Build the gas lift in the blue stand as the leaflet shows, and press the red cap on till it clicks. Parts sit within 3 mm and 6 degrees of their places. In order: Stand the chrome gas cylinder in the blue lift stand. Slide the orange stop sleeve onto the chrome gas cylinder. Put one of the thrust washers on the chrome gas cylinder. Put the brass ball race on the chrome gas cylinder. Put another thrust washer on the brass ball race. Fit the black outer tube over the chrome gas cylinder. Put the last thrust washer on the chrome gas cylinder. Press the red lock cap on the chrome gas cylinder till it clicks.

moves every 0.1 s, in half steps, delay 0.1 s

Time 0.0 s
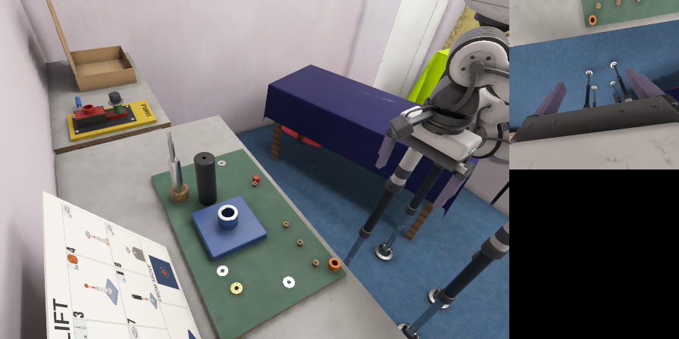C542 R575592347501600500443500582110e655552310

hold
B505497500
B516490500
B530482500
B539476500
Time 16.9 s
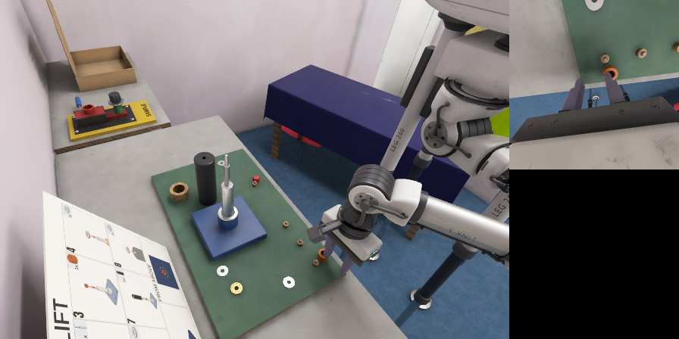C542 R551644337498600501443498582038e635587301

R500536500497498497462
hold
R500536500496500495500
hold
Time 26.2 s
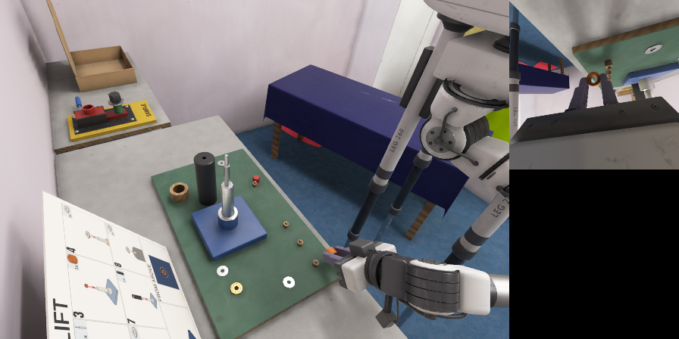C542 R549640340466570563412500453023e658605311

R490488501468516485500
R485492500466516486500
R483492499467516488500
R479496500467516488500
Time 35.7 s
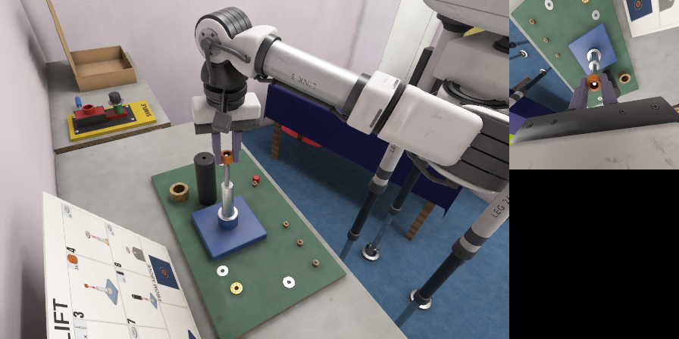C542 R490594360500600501403500475023e571551322

hold
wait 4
R500502500
R500504500
R499506498
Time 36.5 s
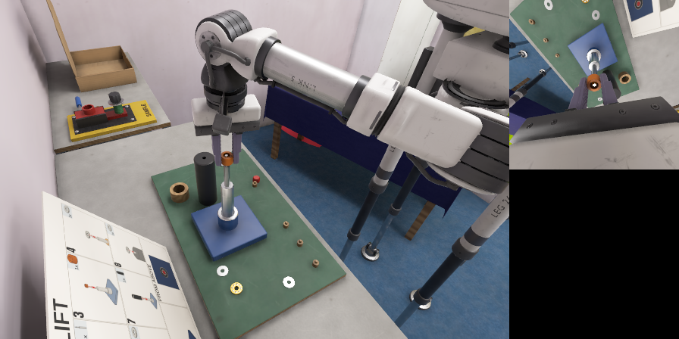C542 R490595360500600500403500475023e571552322

R499508498
R500508500
R500506500
hold
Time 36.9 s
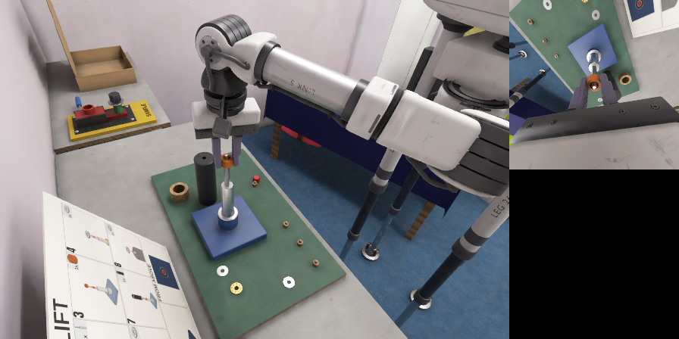C542 R490596360500600500403500475023e571552322

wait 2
R500502500
R500504500
R500506500
R500506500
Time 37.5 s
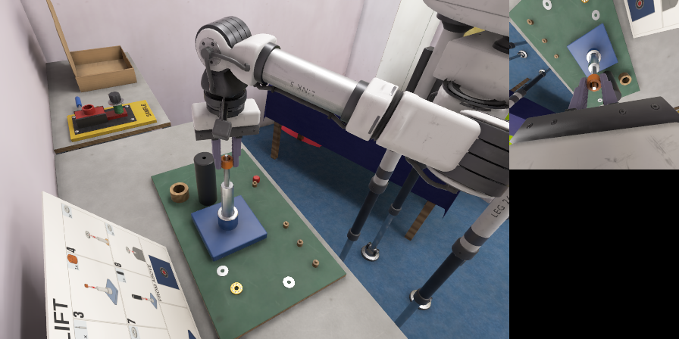C542 R490597360500600500403500475023e571553321

hold
hold
hold
R501520502
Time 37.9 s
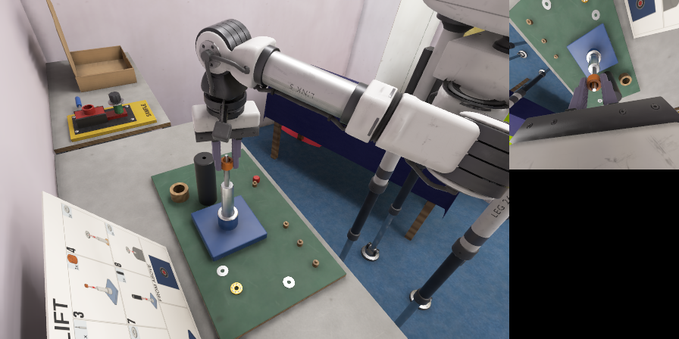C542 R490597360500600500403500475023e571553321

R501542502
R498556501
R497554499
R500542500
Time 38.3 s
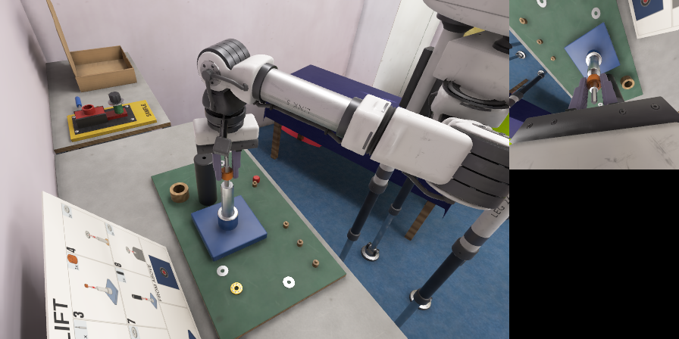C542 R490607360500600500403500475023e571557319

R500526500
hold
hold
R500502500
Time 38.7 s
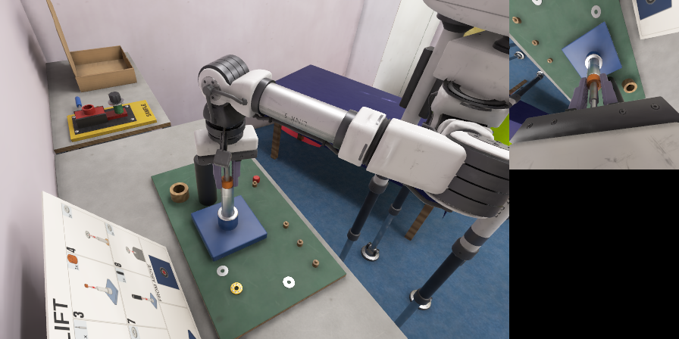C542 R490610360500600500403500475023e571558319

hold
R500502500500500500515
hold
hold
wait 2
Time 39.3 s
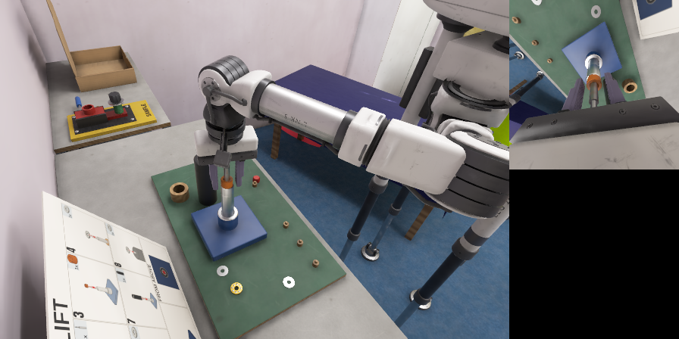C542 R490611360500600500403500475038e571559319

hold
R500478500
R500454500
R500432500
R502424499
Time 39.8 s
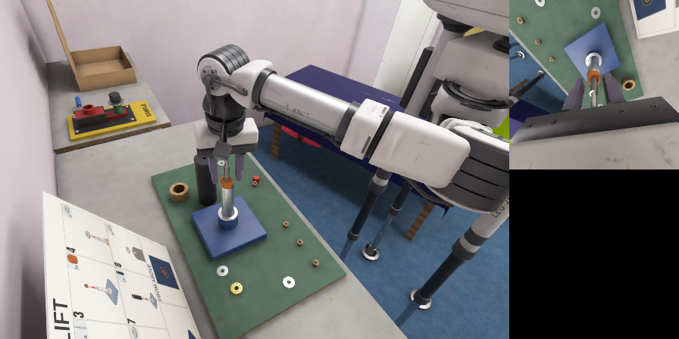C542 R490605360500600500403500475038e571557319

R503426501
R500434500500498500500
R499460490500492500500
R498490475499484498500
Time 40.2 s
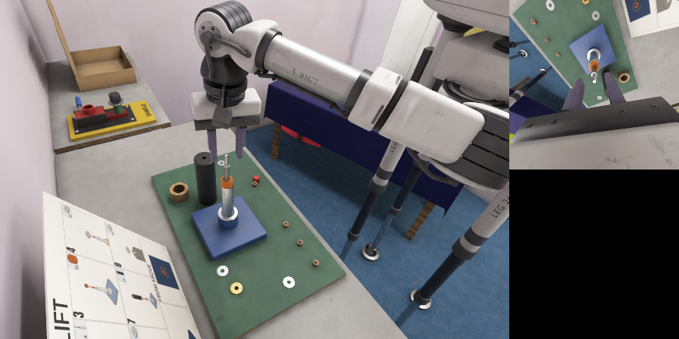C542 R490590360500600500404500474038e571551322

R499526452499476498500
R498550435500472500500
R499568425500470500500
R499576425500468500500
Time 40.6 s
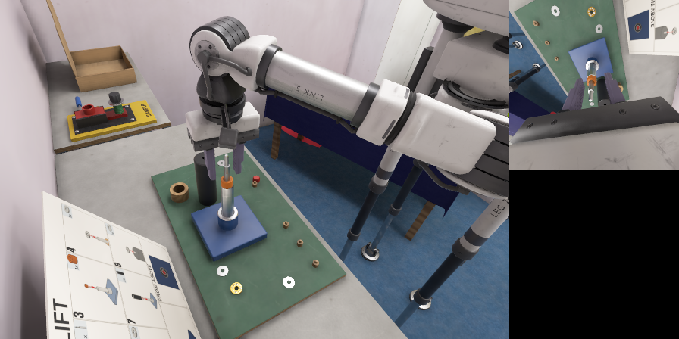C542 R490598347500600500411500455038e575553319

R499584431500466500500
R498590442500466500500
R497598453500476500500
R499602465
